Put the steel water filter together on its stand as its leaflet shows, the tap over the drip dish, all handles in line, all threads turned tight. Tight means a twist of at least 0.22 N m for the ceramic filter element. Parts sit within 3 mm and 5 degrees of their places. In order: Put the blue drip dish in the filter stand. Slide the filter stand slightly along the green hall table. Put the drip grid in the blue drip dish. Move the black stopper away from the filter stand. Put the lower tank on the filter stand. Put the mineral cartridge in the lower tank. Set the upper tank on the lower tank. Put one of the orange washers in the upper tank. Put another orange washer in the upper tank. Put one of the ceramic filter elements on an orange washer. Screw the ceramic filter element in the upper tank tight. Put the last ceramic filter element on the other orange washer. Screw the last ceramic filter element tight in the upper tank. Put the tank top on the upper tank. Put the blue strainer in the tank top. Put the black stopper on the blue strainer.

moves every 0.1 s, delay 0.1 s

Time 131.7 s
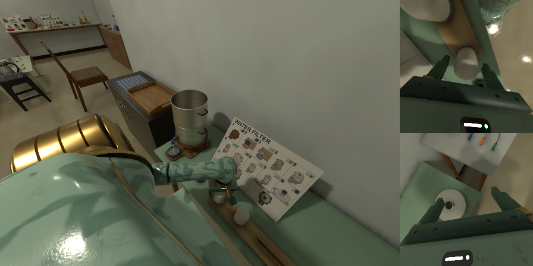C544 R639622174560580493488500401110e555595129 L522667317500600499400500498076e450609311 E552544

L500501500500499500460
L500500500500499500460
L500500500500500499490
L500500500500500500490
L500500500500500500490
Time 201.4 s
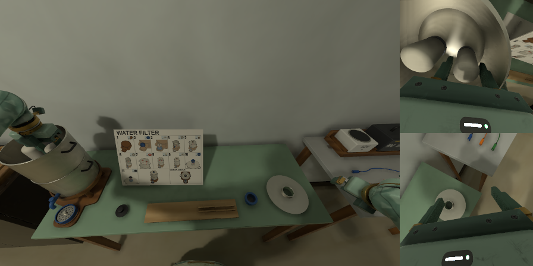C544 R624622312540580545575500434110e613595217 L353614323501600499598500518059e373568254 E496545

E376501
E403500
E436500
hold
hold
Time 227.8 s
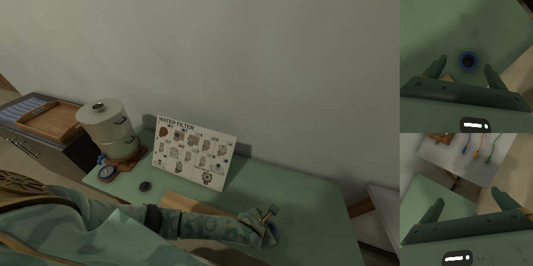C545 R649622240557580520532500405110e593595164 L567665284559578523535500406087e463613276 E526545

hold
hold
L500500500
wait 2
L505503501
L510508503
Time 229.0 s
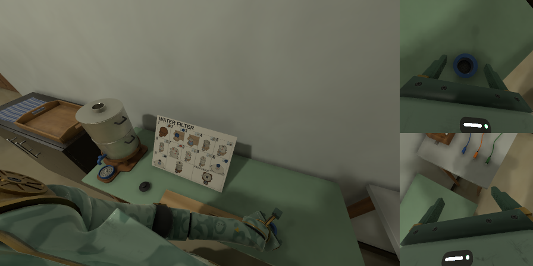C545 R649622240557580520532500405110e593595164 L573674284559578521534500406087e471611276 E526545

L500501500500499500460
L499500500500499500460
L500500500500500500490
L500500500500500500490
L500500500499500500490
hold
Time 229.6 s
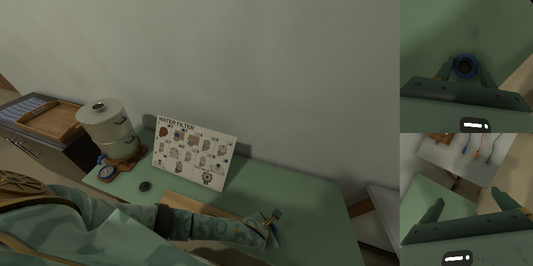C545 R649622240557580520532500405110e593595164 L574675284559578522534500406056e472611276 E526545

L499500500500500500500
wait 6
L499501500
hold
hold
L499493501
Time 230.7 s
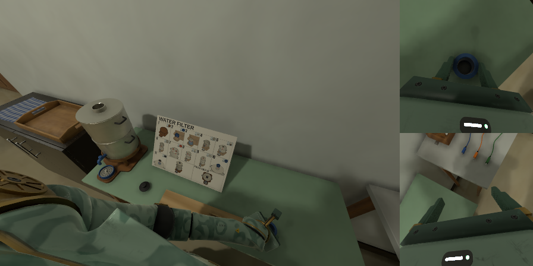C545 R649622240557580520532500405110e593595164 L573675284559578522534500406056e471611276 E526545

L499484505500499500500
L500472518500497499500
L499465532501494498500
L497460543501492498500e493497514
L492458548501491498500e491497515
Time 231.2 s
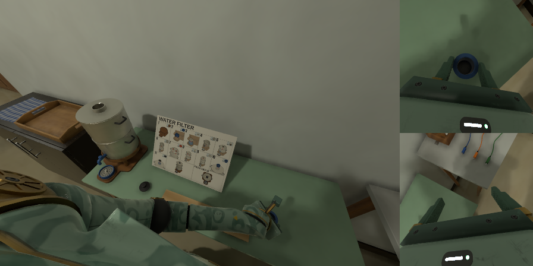C545 R649622240557580520532500405110e593595164 L573663294559576526540500408056e469611280 E526545

L486458548501491498500e488497517
L480460548501490498500
L474461546502490498500
L469461543502490498500
L464461539501490498500
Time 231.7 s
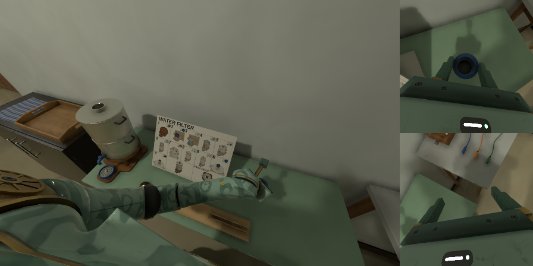C545 R649622240557580520533500405110e593595163 L563641319557574537555500416056e461609288 E526545

L460462537501490498500e476499509
L457462534502490499500e476499506
L455463531502490499500e476498506
L452466529501489499500e475497506
L449470528501489499500e473496506
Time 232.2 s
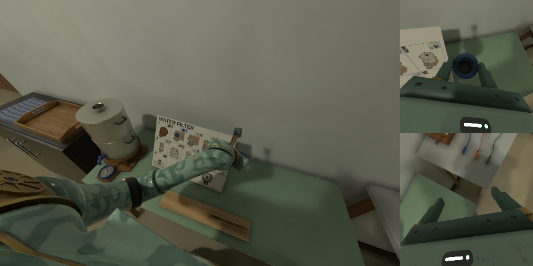C545 R649622240557580520533500405110e593595164 L540621337551571548569499428056e448608294 E526545

L446473527501489500500e471495505
L444476525501489500500e469494504
L442479524501488500500e466493502
L440482523501488501500e465492500
L439483521501488501500e463490499
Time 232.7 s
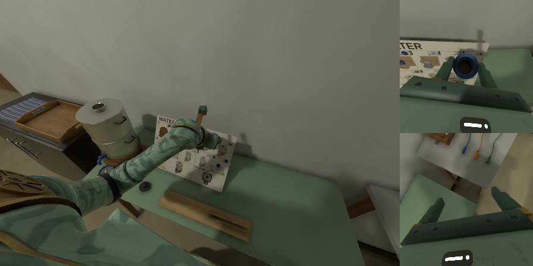C545 R649622240557580520533500405110e593595163 L511608351541570559582500443056e431605296 E526545

L438484519500488501500e462487498
L438484518500488501500e462485496
L437484517500488501500e462483495
L437484516499488501500e462481494
L437484515499488501500e464479492
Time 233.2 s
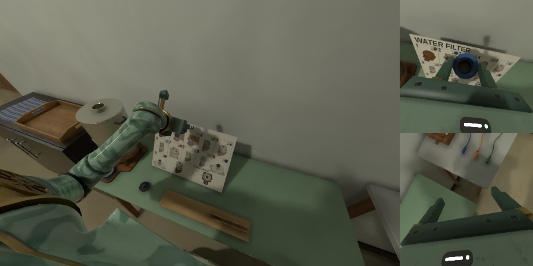C545 R649622240557580520533500405110e593595163 L478598361527570567592501462056e411598294 E526545

L437484514498488501500e466479490
L436484513498488501500e469480488
L436484513498488501500e474482487
L436484513498488501500e479485488
L436485513498488501500e483487490
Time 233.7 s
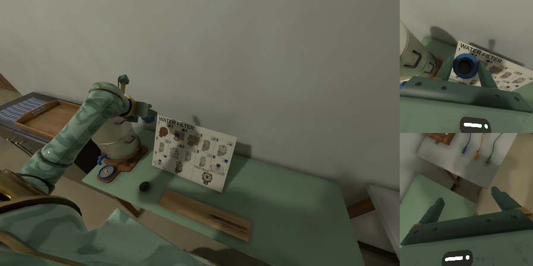C545 R649622240557580520533500405110e593595164 L444590368512572568598501482056e393588288 E526545

L435485512497488501500e487489492
L435486512497488500500e490491494
L435488512497487500500e492492497
L437493511497488500500e495494499
L441497511497489499500e497495499
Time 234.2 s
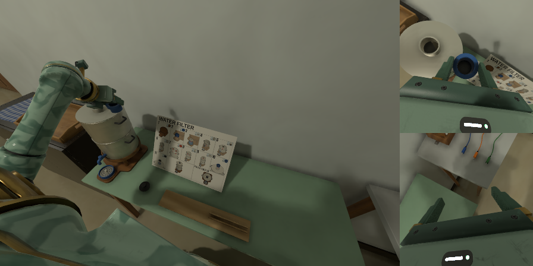C545 R649622240557580520533500405110e593595163 L410582374498575566600501502056e387582284 E526545

L449502509498490499500e498497500
L459504507499491500500e499499500
L471505505499494500500e500500501
L482503503499496500500
L491502501
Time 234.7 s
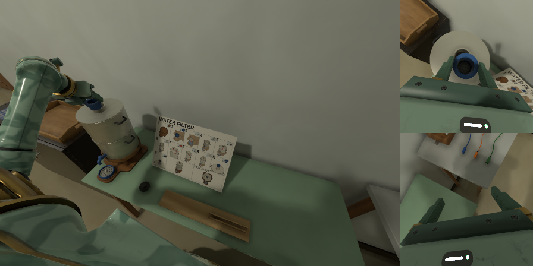C545 R649622240557580520532500405110e593595163 L389583378490578562599500516056e386581285 E526545

L497501500
hold
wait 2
L500500501
L499500503
L498501505
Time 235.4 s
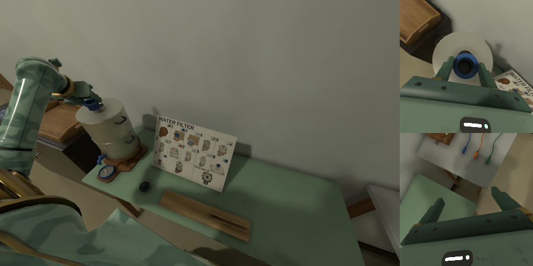C545 R649622240557580520532500405110e593595164 L387584379489578562599500517056e386580285 E526545

L498501505
L499500505
L499500505
L499501505
L499501505
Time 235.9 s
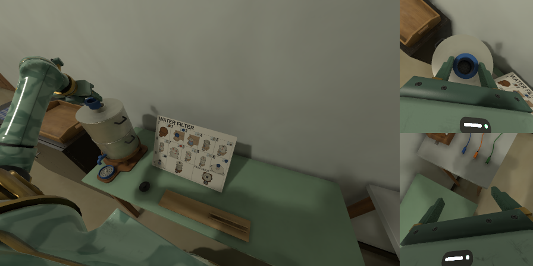C545 R649622240557580520532500405110e593595164 L386585382489578562599500517056e386579286 E526545

L499500505
L499500505
L499501505
L499501505
L499501504
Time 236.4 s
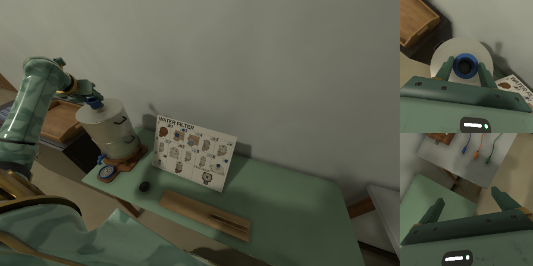C545 R649622240557580520532500405110e593595163 L386585385489578562599500517056e386578288 E526545

L500503502
L500504501
L500505500
L500505500
L500506500
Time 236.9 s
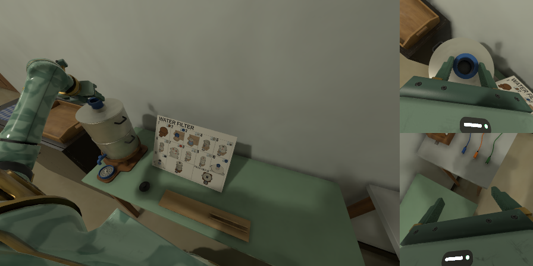C545 R649622240557580520532500405110e593595164 L386587386489578562599500517056e386578288 E526545

L499506500
L500505500
L500505500
L500505499
L500505499
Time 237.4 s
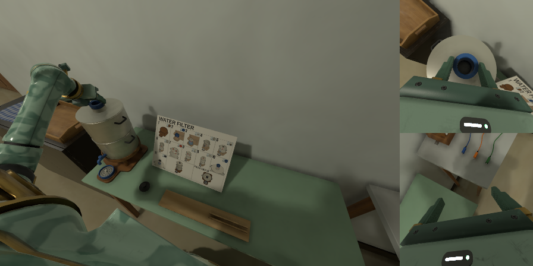C545 R649622240557580520532500405110e593595164 L386591386489578562599500517056e387580288 E526545

L500505500
L500504500
L500502500
hold
hold
L500502500500500500524
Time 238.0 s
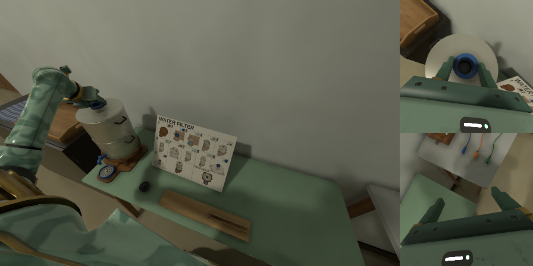C545 R649622240557580520532500405110e593595164 L386592386489577562599500517056e387581287 E526545

L500501501
hold
hold
hold
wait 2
L501492500
